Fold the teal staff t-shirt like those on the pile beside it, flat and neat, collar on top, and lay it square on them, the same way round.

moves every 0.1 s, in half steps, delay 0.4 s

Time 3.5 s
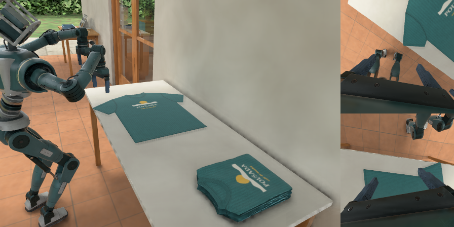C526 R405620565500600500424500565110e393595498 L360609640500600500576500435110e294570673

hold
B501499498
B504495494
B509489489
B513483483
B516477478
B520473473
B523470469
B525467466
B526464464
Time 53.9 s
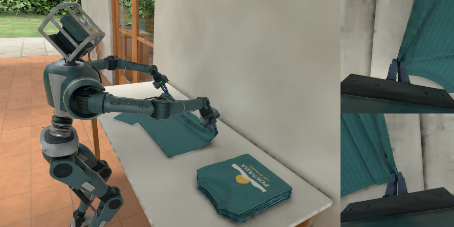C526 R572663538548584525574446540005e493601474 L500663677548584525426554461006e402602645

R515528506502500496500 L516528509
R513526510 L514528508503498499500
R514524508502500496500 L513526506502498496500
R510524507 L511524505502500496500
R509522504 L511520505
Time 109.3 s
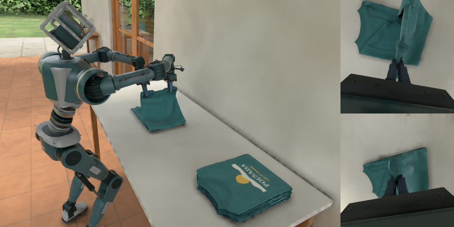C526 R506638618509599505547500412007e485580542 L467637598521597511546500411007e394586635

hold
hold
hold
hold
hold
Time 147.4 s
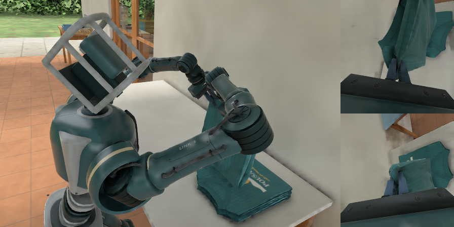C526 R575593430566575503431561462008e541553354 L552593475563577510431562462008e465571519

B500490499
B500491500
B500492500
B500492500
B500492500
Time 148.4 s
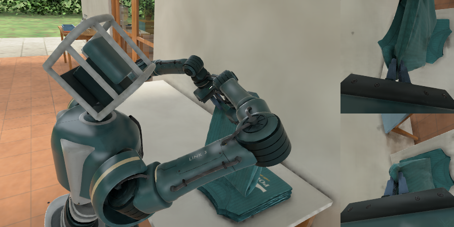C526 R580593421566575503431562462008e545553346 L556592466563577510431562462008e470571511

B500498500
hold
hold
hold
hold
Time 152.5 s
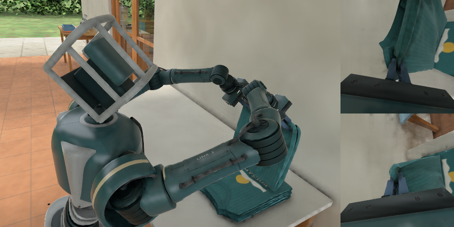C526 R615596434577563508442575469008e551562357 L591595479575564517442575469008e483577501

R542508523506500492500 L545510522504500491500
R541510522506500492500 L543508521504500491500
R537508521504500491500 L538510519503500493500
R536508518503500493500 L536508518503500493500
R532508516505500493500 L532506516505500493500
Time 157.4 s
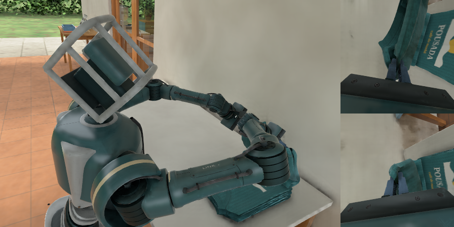C526 R616622434581557511447580471008e557575357 L592622478579559519447580471008e483592504

R473524486497500503500e506522487 L473526486498500505500
R476524485496502505500 L475524487498500505500
R475524487498500505500e504520491 L475524487498500505500
R477524488498500505500e506528487 L477522488
R478524486498500505500 L479522489498500504500
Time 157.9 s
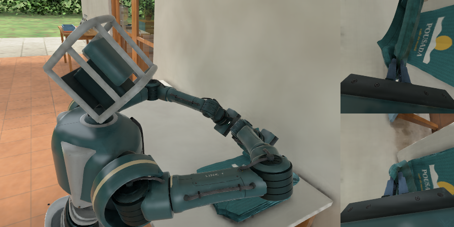C526 R609629430579561510444577470008e559581352 L584629474576562518444577470008e481593506

R480524487 L479524489498500505500
R481522489498500504500 L479524489
R482522490e502516496 L481520489497500503500
R482520490498500504500e502524495 L482520490497500503500
R482520490498500505500e502522496 L484520493498500504500
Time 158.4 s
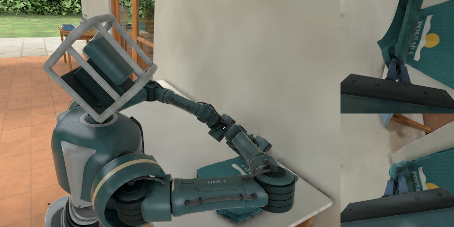C526 R602635426576564508441574468008e560586349 L578635471574566517441574468008e479595508

R484518491e501520492 L484520493498500504500
R485518494498500504500e501516498 L486518492498500504500
R488516493e501516498 L488516493
R490516493e501518498 L490514493499502502500
R492514494499500502500e501516494 L489512495498500504500
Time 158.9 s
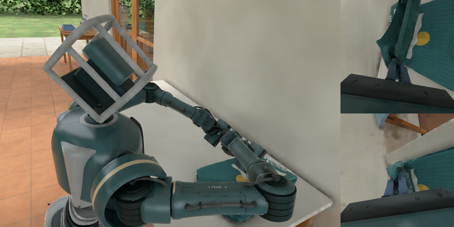C526 R597641424574567507438571467008e560590347 L573641468572568515439572467008e478597509

R491512496e500510500 L491512496
R493508497499500502500e500510500 L493510495499500502500
R496506498
R499502497 L498502499
hold
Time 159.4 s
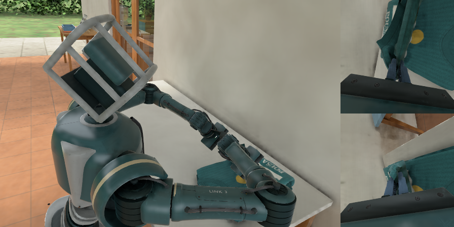C526 R594645422573568506437570466008e561595345 L570644467570570515437570466008e477599510

hold
hold
hold
hold
hold
hold
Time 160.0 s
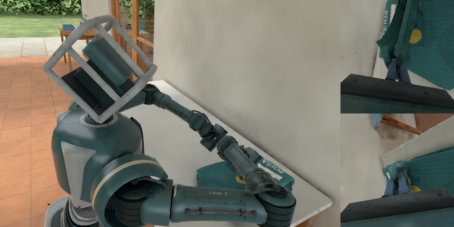C526 R594645422573569506437570466008e561596345 L569646466570570514437570466008e477599510

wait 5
R496506498499500502500 L496504498
R493510497497500503500 L493508497499500502500
R490514493 L489514495498500504500
R486518492498500504500 L486518492498500504500
R484522491498502505500 L484522491498500504500
R482524490498500505500 L482524490498500505500
R481526489498500505500 L480526491498500505500
R480528487498500505500 L479528489496500505500
R479530489498500505500 L479528489496500505500
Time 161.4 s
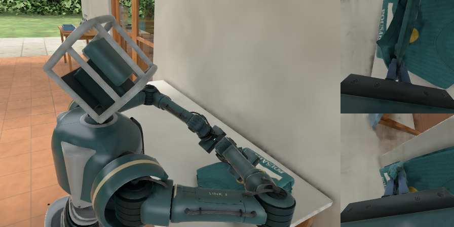C526 R592648420571570505436568465008e561598345 L567648465568572514436568465008e477601510

R479530489498500505500 L479530489497500507500
R479530489495502507500 L479530489496500509500
R479530489494500508500 L479530489496500509500
R478528490495500511500 L479528489496500509500
R481526489495500511500 L481526489494500508500e497506501
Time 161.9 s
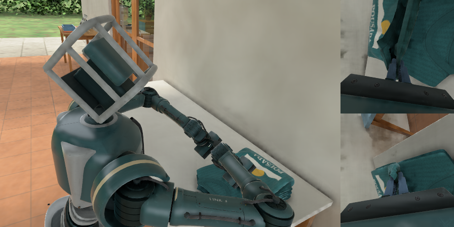C526 R586655418568573504433564463008e560604343 L562655462565575512433564463008e476604510

R482522490494500508500 L482522490494500508500e501502498
R484520491495500507500 L484520493497500507500
R488518493497500507500 L488518493497502507500
R490516493498500505500 L492514494
L495508498498500504500
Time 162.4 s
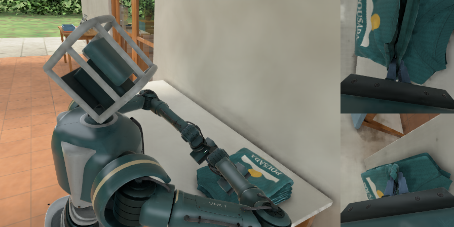C526 R581663415562578500428557461008e560608342 L557663459559580509428558461008e475607510

hold
hold
hold
hold
hold
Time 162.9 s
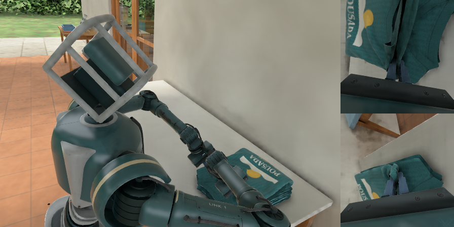C526 R578666414560580499426555460009e559610342 L554666458556583507426553460008e475608510

hold
R497506497493500510515 L500500500497500507505
R497502497491500516518 L500496500493500512518
R498496499490500518500 L502492501492500514500
R502490501491500516519 L502490501492500514518
R504488502492500514500 L502490501492500514500
R502488501494500515516 L502492501494500515517
R501492503495498517500 L503494499493500516500
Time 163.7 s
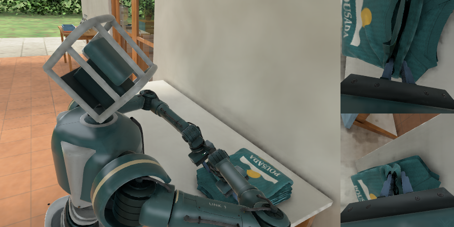C526 R578666413554584496423548458026e559609342 L554666458551586504423548458026e475607510

R501496503496498518514 L503494499493500516515
R502498501496498518500 L502496501495500517500
R502498501496498520515 L502496501495500517514
R502496501496498520500 L502496501494500519500
R500496500496498518500 L500498500494500519500
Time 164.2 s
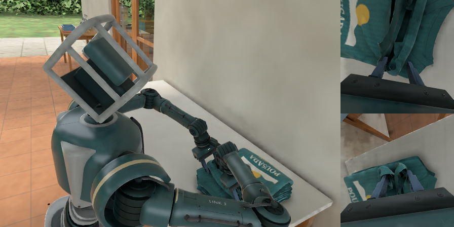C526 R578663413542590491417534455056e560607345 L554664458539592498417534455056e477605509

R493498495498498514500 L491500496496500514500
R484500491501498513500 L482500490498500510500
R477502488501496512500 L477502488500498511500
R478502486500496511500 L477502488500498511500e506488496
R476502485500496511500 L475502487500500511500e503488499
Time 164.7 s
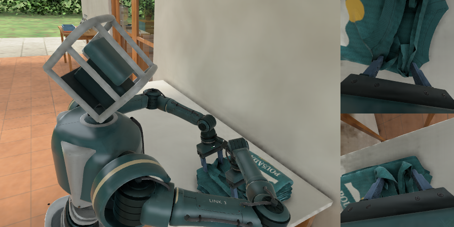C526 R578663414526596488414518453075e560606346 L555663458523597493413517453075e481604506

R473502486500496511500 L473500486500500511500e503496497
R472502485501494513500 L472502483500500511500
R470502485501494512503 L470502483500500511500
R469502482500496509500 L468502484500500509500
R467502481502496505494 L466502483502500505503
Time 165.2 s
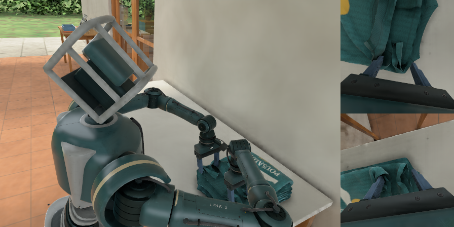C526 R573663410516598489414509450075e560607342 L548663455514599493412509453075e482602505

R465502480502494505500 L464502482
R463504479502494505495 L463502479501500503494
R463502479502494505500 L463502479500500504500
R465502480503494503500 L464502482500500504494
R469502482503494503500 L466502483
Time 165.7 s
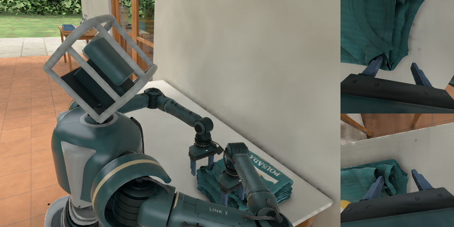C526 R564663406509599491416503446072e559608337 L540664450507600493412503453078e482603505

R470502483502494505500 L468500484501500503500
R474492484502494505500 L473492486
R477482488503494503503 L477480488
R482472490504496502500 L482468490
R488464493504496502496 L488462493e498476504
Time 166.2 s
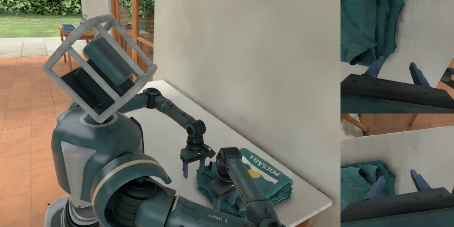C526 R555664401506600494419501442071e558609330 L530664445505600494412501453070e481603506

R495464496506496501500 L494462499503500497500e498470504
R501466498508496497500 L498464504505500493500
R505468498509496495506 L501466507504500491500
R506468496510494493500 L500466509504500491500
R508468497510496493500 L501468513506500492500
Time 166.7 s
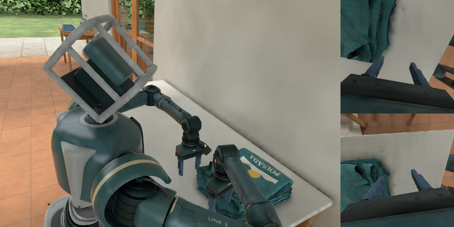C526 R550657398503600498422501438074e557607326 L526657442504600494412501452070e480600507

R511468496509496495500 L501468513506500492500
R512468497509496495500 L502470516504500491500
R515470496507496494500 L503470519504500491500
R517470496507496494500 L503470523506500492500
R519470497507496494500 L503472523506500492500
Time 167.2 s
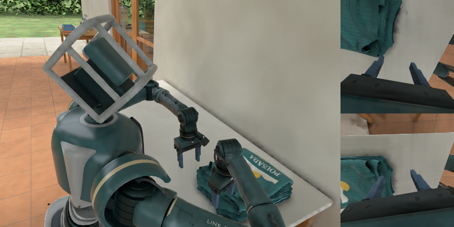C526 R551649397508599507424511435070e556604321 L526648445512599499412510453070e479594508

R519472497509498495500 L505472524503500493500
R521474498508498497500 L507474525503500493500
R522476499506496496500 L508474526505500493500
R524476500506496496500 L509478524504500495500
R515484500 L506488516
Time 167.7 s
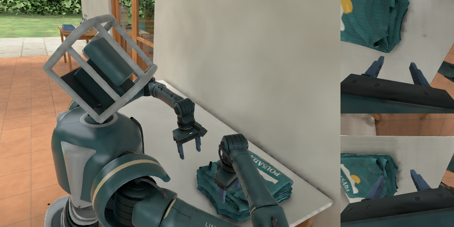C526 R556640396513598514428519434070e554601316 L526640450520598503414519453070e475589511

L502496505501500498500
hold
L500500500
R500502500501500498503 L500500500500500500503
R501506503503502497500 L503504499502500496500
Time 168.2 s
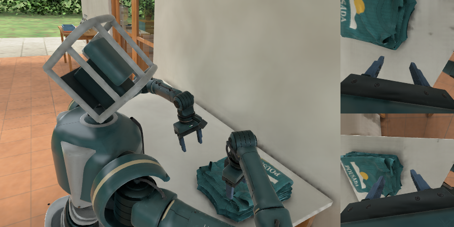C526 R561635396515597519430524433070e553600313 L528635456524597505415524454070e471587513

R502508505504502495495 L508508497503500493495
R504512506508502492500 L511514496505500489500
R505514509511502490489 L511516494507500488494
R507518510514502489500 L514516493508500486500
R506520511515502487484e489506480 L516518494510500482496
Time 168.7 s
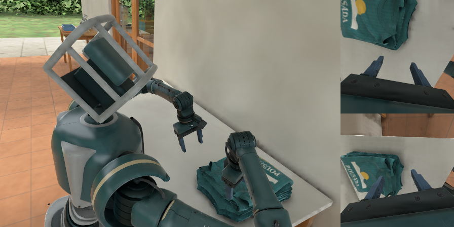C526 R561636397516596521429526434073e552600313 L529635456526596506415526454072e471587513

R508522512517502486500 L516522494509500480500
R507520514518502484492 L517522492509500480496e513504490
R507522514518502484500 L519522491511500481500
R507522514518502484496 L519520491511498479495
R507522514518502484500 L517522492511498479500
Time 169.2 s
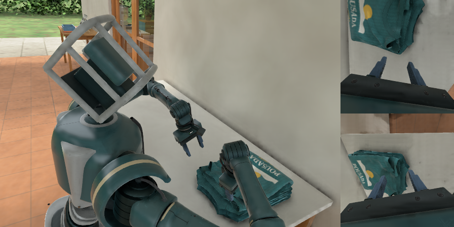C526 R562640399527591531432540439057e550602309 L532640454539591513419541457057e473589512

R508522512518504484496 L517520492511500479497
R506520511517504486500 L517520492511500481500
R506518511516502488497 L517518492508500482497
R507516510515502487500 L513518495507500484500
R505514509514502489500 L511514496508500486500
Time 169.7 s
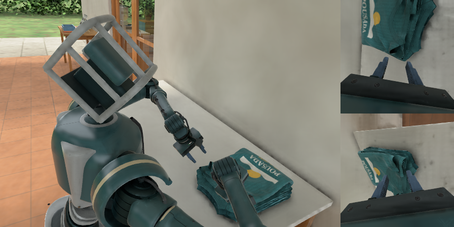C526 R564646403540580544438559448045e547606305 L537646452555581522429559462045e478591509

R503510508510500491500 L509510495507500488500
R502508505507500494500 L507508494504500491500
L503506497
R499502502503500499503 L502502501501500498503
hold
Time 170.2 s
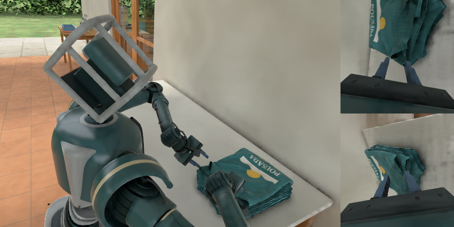C526 R565650405549569553445572458042e544611302 L541650450566569528439572467042e482595505

R500500500500500500495 L500500500500500500496
hold
hold
hold
R504504502501502498500 L504502502503500499500
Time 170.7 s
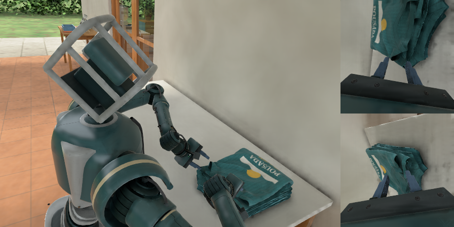C526 R565651406551566555446574460045e544612301 L541651450569567529441574468045e483597504

R509506504502502495500 L509504504503498497503
R514510504503502493500 L515506506504498495500
R517512505503502493500 L518506508505498493500
R520512509504502491500 L520508509506498492500
R522514510504504491500e499526508 L520510509506498492500
R524516510506504492500e496530509 L522512510506498492500
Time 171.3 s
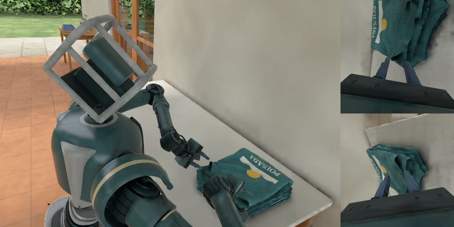C526 R566652406552565555447575461040e544613302 L542652450569566530442575469043e484597503

R524516515505502493500e495534507 L523512512505498493505
R524514515504500495500e482560507 L521512511504498495500
R521514511502500496500e463592510 L519512511502500496500
R521516507502500496500e451602513 L520512509502500496497
R525512509e449594521 L521512511502500496500
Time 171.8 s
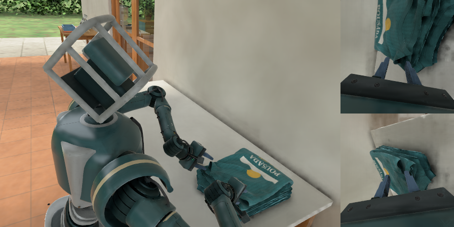C526 R571656409558559556452581465040e544618304 L547654453573559535448581472043e486599502

R525512507503502497500e456576525 L523512512502500496500
R521510507e477542518 L524508515
R518506508e496516514 L523506512
R516502507 L523504512
R512502507 L519504511
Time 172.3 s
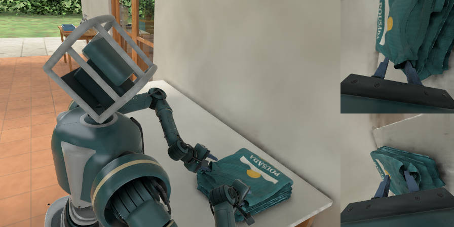C526 R577659412560555558456583467039e534639307 L553657456575555537451583474045e486601501

R508502506 L516504509
R507500505 L512502507
hold
hold
hold
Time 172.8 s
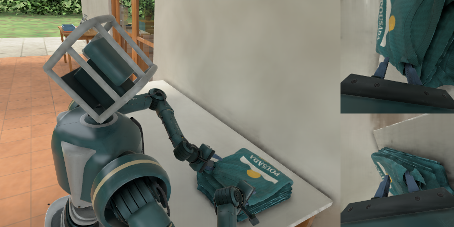C526 R582660414561554558456584468040e532645311 L559659459575554537452584474045e486602501

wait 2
R500502500500500500492 L500500500500500500491
R500502500500500500484 L501502498500500500482
L499502497
R500502500500500500491 L498502499500500500487
R498502499 L498502499
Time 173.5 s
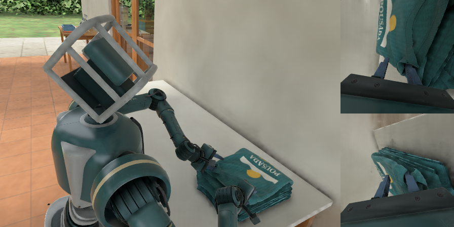C526 R583660415561554558457584468040e532645312 L561659460575554537452584474045e486602501

R498502499500500500492 L498504499500500500491
hold
L498502499500500500495
R500500500500500500495 L498502499500500500495
L498502499
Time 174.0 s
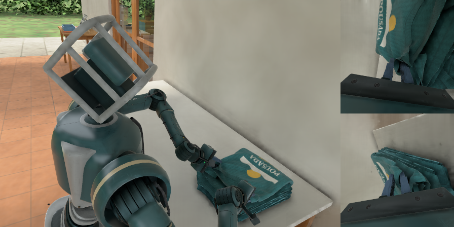C526 R583661415561554558456584468016e532645311 L560660460575554537452584474018e486602501

R498502499
hold
R500500500
hold
hold
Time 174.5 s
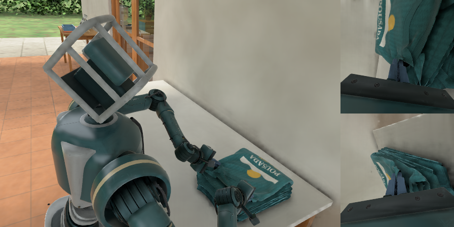C526 R582661415561554558457584468003e532645311 L560660459575554537452584474003e486603501

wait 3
R498498499499500502500 L496498498
R495496498 L494496499499500502500e499492502
R492494494497500501500 L490496498e498488504
R490496493497500503500 L488496497499500502500
R488496493 L486496496498500504500
R485494494498500504500 L484494497
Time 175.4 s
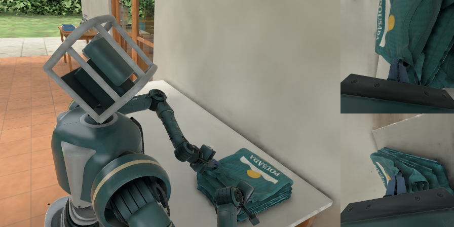C526 R582661415561554558456584468003e532645311 L559660459575555537452584474003e486603501

R484496493498500505500 L482494496498500504500
R486496492496500505500 L482498496498500504500
R484498491496500505500 L483500495498500504500
R484500491496500505500 L483500495498500504500
R484502491496500505500 L480502496498500504500
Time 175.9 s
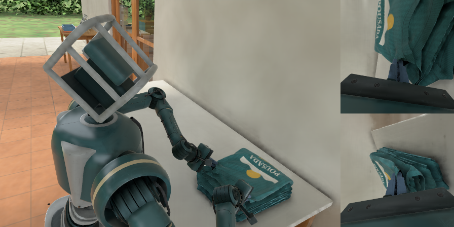C526 R579660413559557557454582466003e532644310 L556659458574557536450582473003e485601502

R484504491496500505500 L482504496498500504500
R484506493498500505500 L483506495498500504500
R486506492498500505500 L483506495498500504500
R488506493 L485508495498500504500
R487506494497500503500 L488508497498500504500
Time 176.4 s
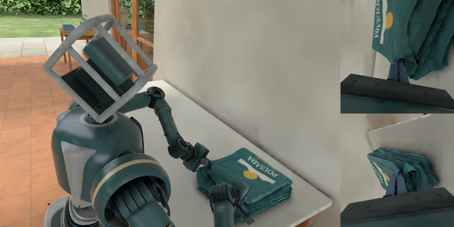C526 R575659410557561555450579463003e532643309 L551659457572560535447580472003e484600503

R489506495 L490506498
R493504497e502494495 L492504499499500502500
R497504497499500502500
hold
hold
